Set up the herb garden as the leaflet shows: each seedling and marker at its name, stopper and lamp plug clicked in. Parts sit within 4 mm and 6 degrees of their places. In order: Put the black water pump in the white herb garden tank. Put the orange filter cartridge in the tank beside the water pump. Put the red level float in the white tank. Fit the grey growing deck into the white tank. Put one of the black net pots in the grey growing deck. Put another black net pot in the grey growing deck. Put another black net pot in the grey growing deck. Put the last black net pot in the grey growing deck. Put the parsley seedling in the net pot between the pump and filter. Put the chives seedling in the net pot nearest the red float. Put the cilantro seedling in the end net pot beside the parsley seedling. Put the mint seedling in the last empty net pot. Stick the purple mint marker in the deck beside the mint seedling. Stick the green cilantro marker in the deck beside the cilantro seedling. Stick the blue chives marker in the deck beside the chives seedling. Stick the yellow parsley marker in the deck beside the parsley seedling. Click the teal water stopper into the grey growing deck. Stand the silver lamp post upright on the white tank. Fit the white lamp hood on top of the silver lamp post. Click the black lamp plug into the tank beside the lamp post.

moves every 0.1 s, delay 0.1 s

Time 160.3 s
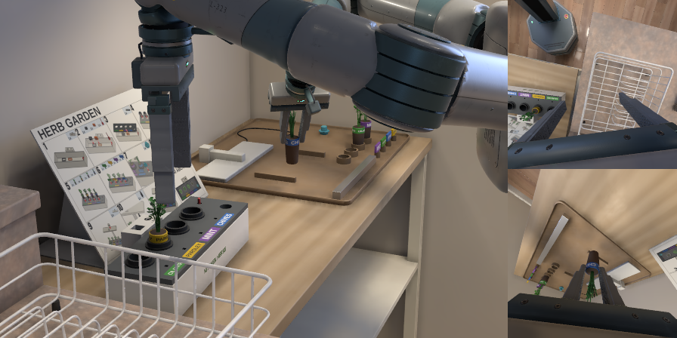C520 R517639698493583556401500486032e556559738 L471593504500600500493500400128e540547459

R454488425500499501500e440480427
R454488424499498500500e448481424
R454488424e454480420
R454488425499498500500e461483421
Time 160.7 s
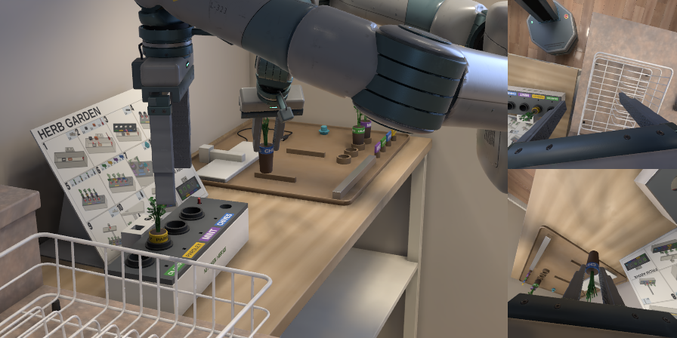C520 R502635673492583556401501485032e534551714 L471593504500600500493500400128e540547459

R454488425e466492423
R454489426
R454489426500498501500
R454489426
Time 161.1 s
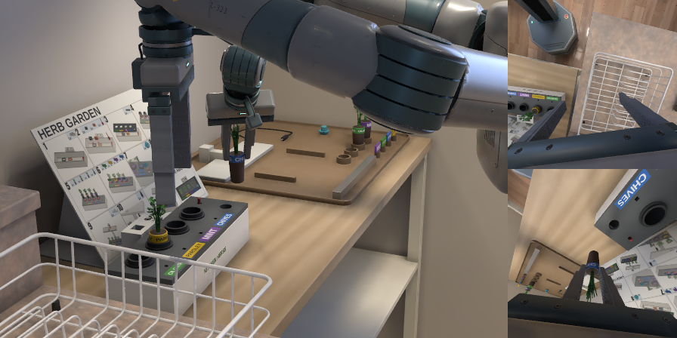C520 R486632647492583556401501485032e522546687 L471593504500600500493500400128e540547459

R455490428
R457493432499498501500
R467502448
R479511467
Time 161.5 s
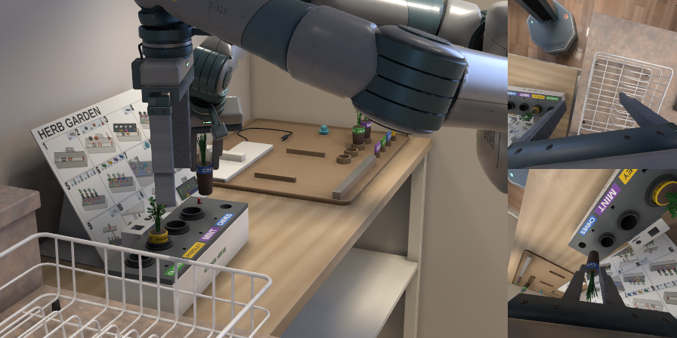C520 R471629623492583556401501483032e516549661 L471593504500600500493500400128e540547459

R490512486
R496508497
hold
hold
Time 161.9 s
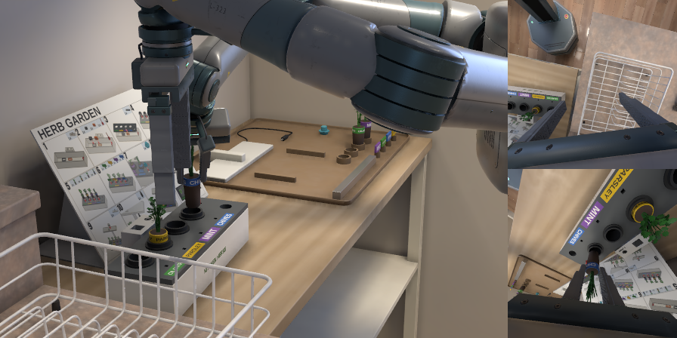C520 R467632617491583555402501483032e515554651 L471593504500600500493500400128e540547459

hold
hold
hold
hold
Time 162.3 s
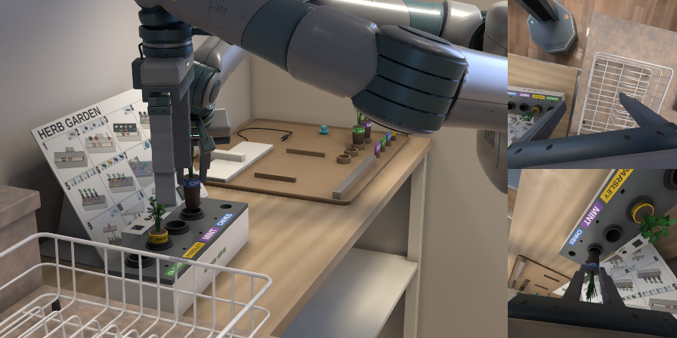C520 R467633617490583555402500482032e515554651 L471593504500600500493500400128e540547459

R502499503
hold
hold
hold
hold
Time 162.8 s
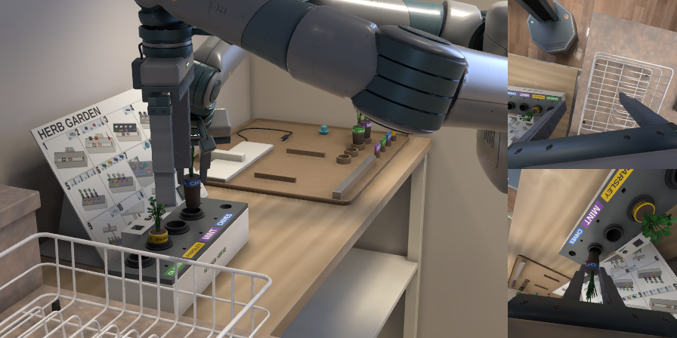C520 R467633618490583555402500482032e515554652 L471593504500600500493500400128e540547459

R500506502
R499515502500500501500
R499524502
R500527502
R500526502
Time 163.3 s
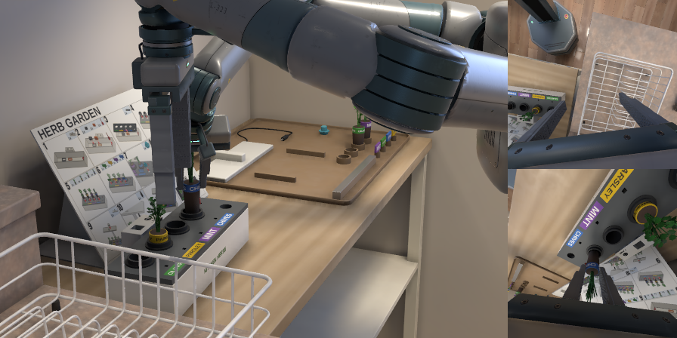C520 R466637618490583555402500482032e514556652 L471593504500600500493500400128e540547459

R501523501
R501517501
R502513501
hold
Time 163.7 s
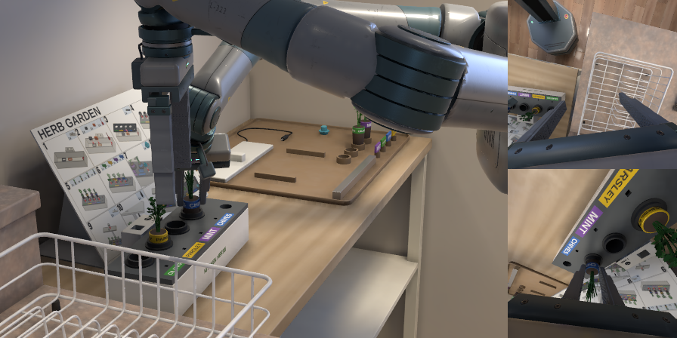C520 R466645618490583555402500482032e514561651 L471593504500600500493500400128e540547459

hold
hold
R501499501500500500513
hold
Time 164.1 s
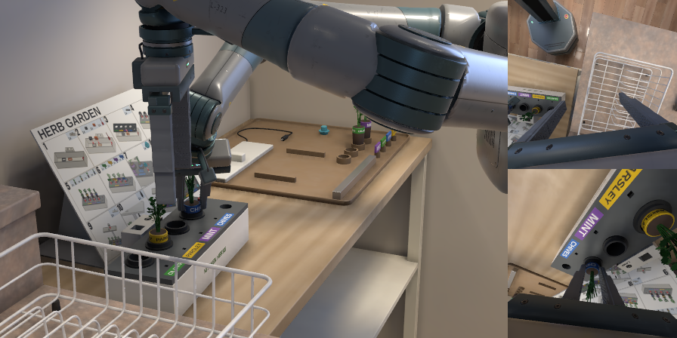C520 R466647618490583555402499482032e514562651 L471593504500600500493500400128e540547459

R501498501
hold
hold
hold
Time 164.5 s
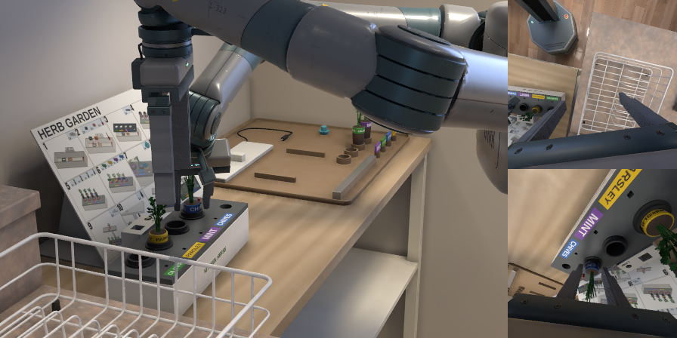C520 R466647618490583555402500482045e514562651 L471593504500600500493500400128e540547459

hold
R502487493
R504475485
R505463478
R506458478
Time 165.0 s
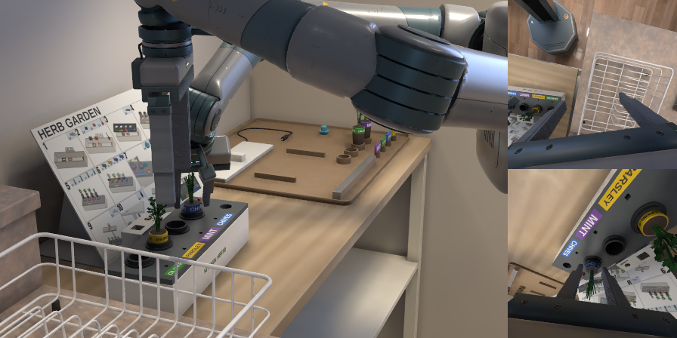C520 R466645617490583555402500482045e514561649 L471593504500600500493500400128e540547459

R506453485e507468484
R506449496499501501500e509459492
R510452513498505503500e510457511
R515459529496509505500
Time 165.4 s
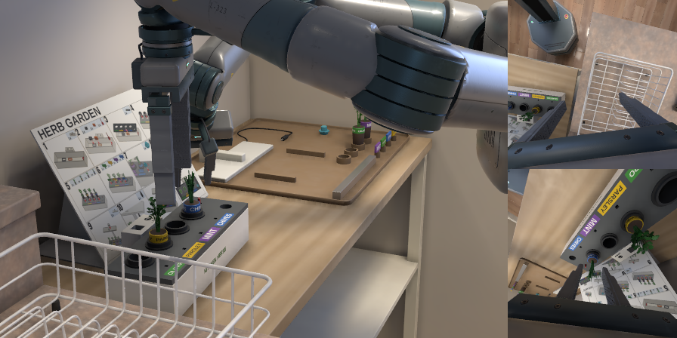C520 R468629610489583555402499482045e516550645 L471593504500600500493500400128e540547459

R522470547494513507500
R528479559492517509500
R533489569490520511500
R536496575490522512500
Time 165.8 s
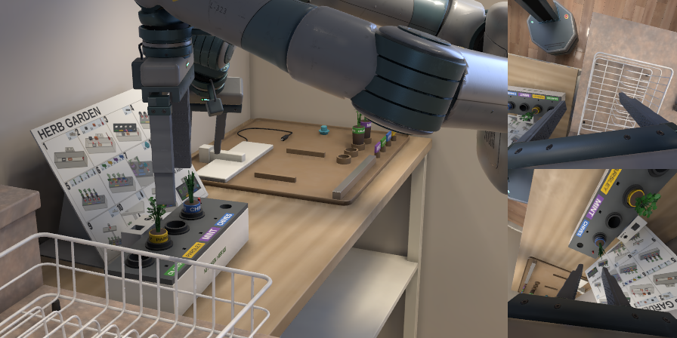C520 R473618622490585552401491495045e519538661 L471593504500600500493500400128e540547459

R537502578489523513500
R537505579489523513500e535496592
R538507579489523513500e542500591
R540507578489523513500e548507589
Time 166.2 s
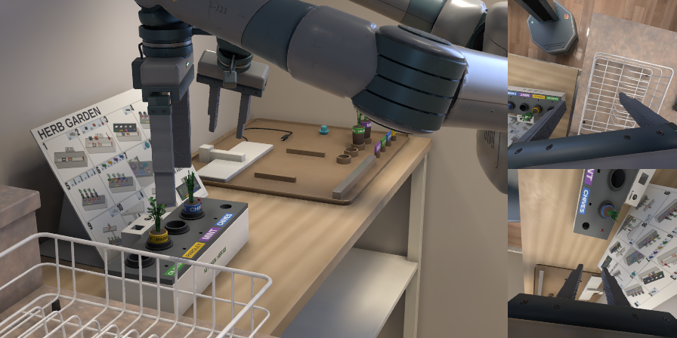C520 R485617647488589544405477521045e528534692 L471593504500600500493500400128e540547459

R541508577489523513500e554518589
R542507577489523513500
R543507576490523513500
R544507575490524513500
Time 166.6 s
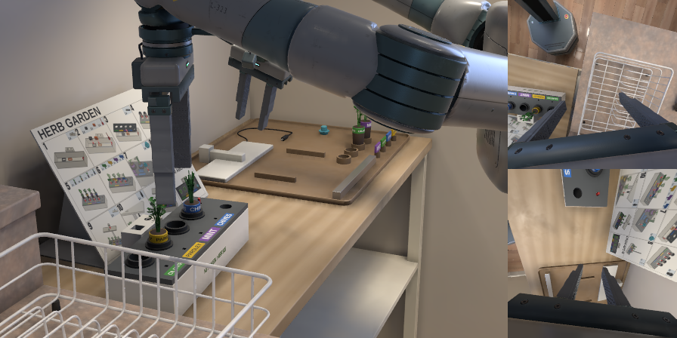C520 R497620672484592535418467548045e546538722 L471593504500600500493500400128e540547459

R546507574490524513500
R547506573489523513500e595539563
R548506572489523513500e601545554
R549506570490523513500e606551545
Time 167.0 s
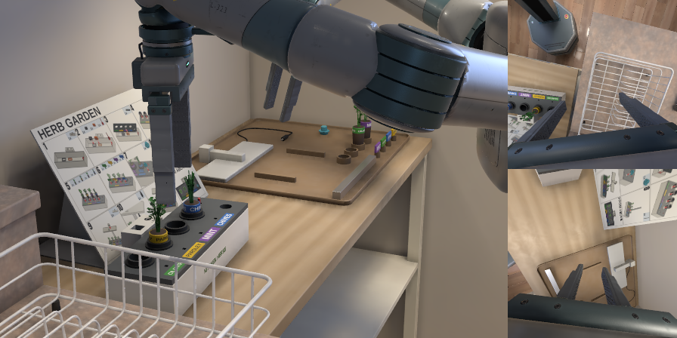C520 R512622697478593529440464571045e575549747 L471593504500600500493500400128e540547459

R550506568490523513500
R551506566490522513500
R552506565490522513500
R553506564491522513500e603571494
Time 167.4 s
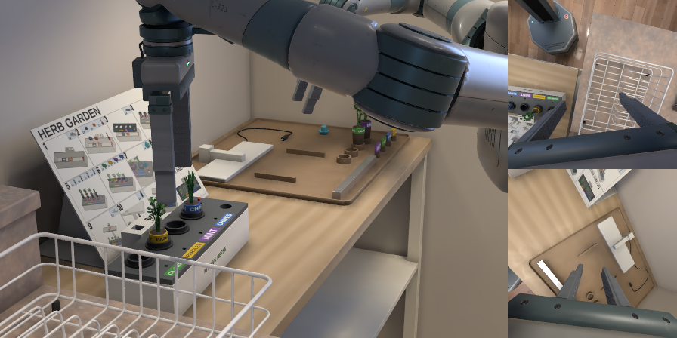C520 R528624720470593523466467588045e611568760 L471593504500600500493500400128e540547459

R554506564491523513500e597572482
R556506563490523513500e592570472
R557506563490523513500e583565464
R559506563490523513500e574561458
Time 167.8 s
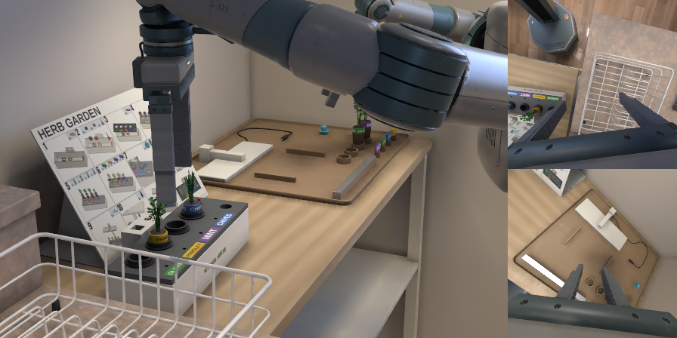C520 R545626741462590521494475597045e646592756 L471593504500600500493500400128e540547459

R560505563490523513500e563554455
R559507563490523513500e552548455
R555512559491521512500e543541457
R549519553493519511500e533535461
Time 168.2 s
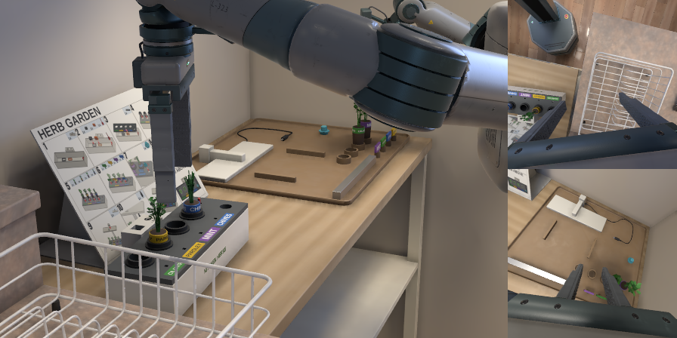C520 R564629762454586520522489597045e669611742 L471593504500600500493500400128e540547459

R536528539495514508500e524529468
R523534524497509505500e516524474
R511528511
hold
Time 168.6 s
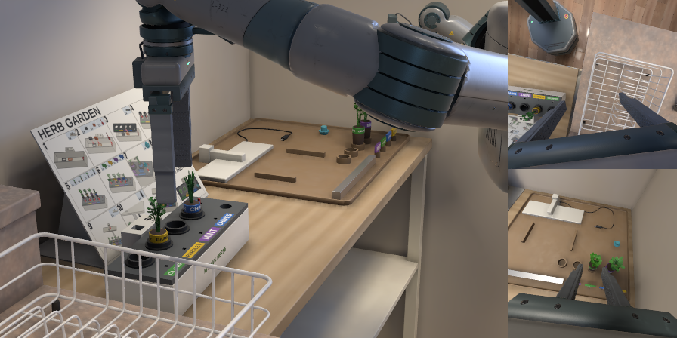C520 R577637777449583522540500592045e679622730 L471593504500600500493500400128e540547459

hold
R501500500
hold
hold
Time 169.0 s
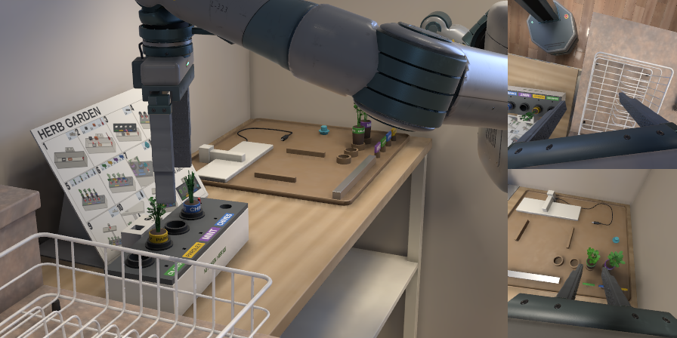C520 R578641778449583523541500591045e680624728 L471593504500600500493500400128e540547459

hold
hold
R500498498
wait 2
R501499499
hold
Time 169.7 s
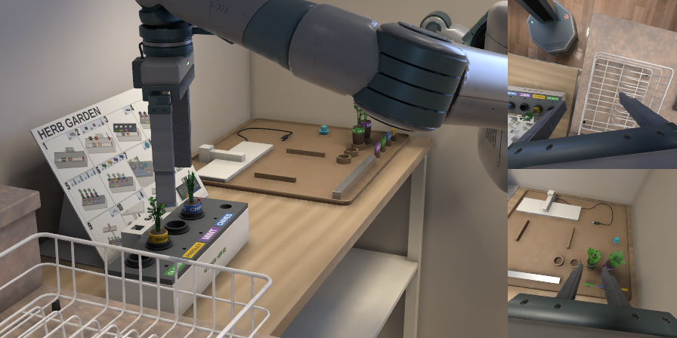C520 R578641778449583523541500591045e680624728 L471593504500600500493500400128e540547459

hold
R495508501500501500500
R490518503
R484527505e489509502
R482531507e487510503
R482530507e487510503
